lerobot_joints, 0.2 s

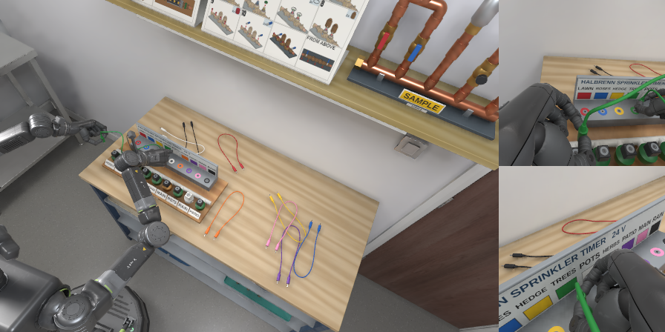R joints 85 13 -55 73 13 -92 117, 747 -111 945, 61 27 -75, 43 -90 2, 2, tips 17 35 106, 19 57 108, 7 45 63, -10 43 56, -22 42 51. L joints 110 41 -82 83 94 -50 59, 653 91 1033, 0 -69 -72, -100 0 0, 2, tips 18 -33 107, 19 -55 109, 7 -45 62, -10 -43 56, -22 -42 51. Torso joints 170. Base. Camera 100 -637 2035, 55 10 -83, 33 -94 10
{"right_j1.pos": 85.3, "right_j2.pos": 12.6, "right_j3.pos": -55.5, "right_j4.pos": 72.9, "right_j5.pos": 13.1, "right_j6.pos": -91.7, "right_j7.pos": 116.9, "right_grip.pos": 2, "right_thumb_x.pos": 17.5, "right_thumb_y.pos": 34.6, "right_thumb_z.pos": 106.3, "right_index_x.pos": 18.5, "right_index_y.pos": 57.1, "right_index_z.pos": 108.0, "right_middle_x.pos": 6.7, "right_middle_y.pos": 45.3, "right_middle_z.pos": 62.7, "right_ring_x.pos": -10.4, "right_ring_y.pos": 42.6, "right_ring_z.pos": 56.0, "right_little_x.pos": -22.0, "right_little_y.pos": 42.1, "right_little_z.pos": 50.9, "left_j1.pos": 109.7, "left_j2.pos": 40.7, "left_j3.pos": -81.7, "left_j4.pos": 82.9, "left_j5.pos": 94.2, "left_j6.pos": -50.2, "left_j7.pos": 59.4, "left_grip.pos": 2, "left_thumb_x.pos": 18.4, "left_thumb_y.pos": -33.1, "left_thumb_z.pos": 107.3, "left_index_x.pos": 18.6, "left_index_y.pos": -55.2, "left_index_z.pos": 108.6, "left_middle_x.pos": 6.6, "left_middle_y.pos": -45.2, "left_middle_z.pos": 62.3, "left_ring_x.pos": -10.4, "left_ring_y.pos": -43.0, "left_ring_z.pos": 56.0, "left_little_x.pos": -22.1, "left_little_y.pos": -41.9, "left_little_z.pos": 50.5, "t1.pos": 170.5, "forward.pos": 0.0, "left.pos": 0.0, "turn_left.pos": 0.0}

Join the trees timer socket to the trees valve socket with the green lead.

{"right_j1.pos": 85.3, "right_j2.pos": 12.6, "right_j3.pos": -55.6, "right_j4.pos": 72.8, "right_j5.pos": 13.0, "right_j6.pos": -91.7, "right_j7.pos": 116.8, "right_grip.pos": 0, "right_thumb_x.pos": 18.8, "right_thumb_y.pos": 46.2, "right_thumb_z.pos": 99.7, "right_index_x.pos": 20.6, "right_index_y.pos": 45.5, "right_index_z.pos": 101.4, "right_middle_x.pos": 6.7, "right_middle_y.pos": 44.6, "right_middle_z.pos": 62.5, "right_ring_x.pos": -10.6, "right_ring_y.pos": 42.8, "right_ring_z.pos": 55.6, "right_little_x.pos": -21.6, "right_little_y.pos": 42.2, "right_little_z.pos": 51.0, "left_j1.pos": 109.7, "left_j2.pos": 40.7, "left_j3.pos": -81.7, "left_j4.pos": 83.0, "left_j5.pos": 94.2, "left_j6.pos": -50.1, "left_j7.pos": 59.4, "left_grip.pos": 0, "left_thumb_x.pos": 17.4, "left_thumb_y.pos": -45.1, "left_thumb_z.pos": 101.3, "left_index_x.pos": 21.8, "left_index_y.pos": -40.8, "left_index_z.pos": 98.8, "left_middle_x.pos": 6.6, "left_middle_y.pos": -44.5, "left_middle_z.pos": 62.9, "left_ring_x.pos": -10.7, "left_ring_y.pos": -42.5, "left_ring_z.pos": 55.8, "left_little_x.pos": -21.7, "left_little_y.pos": -41.9, "left_little_z.pos": 50.4, "t1.pos": 170.5, "forward.pos": 0.0, "left.pos": 0.0, "turn_left.pos": 0.0}
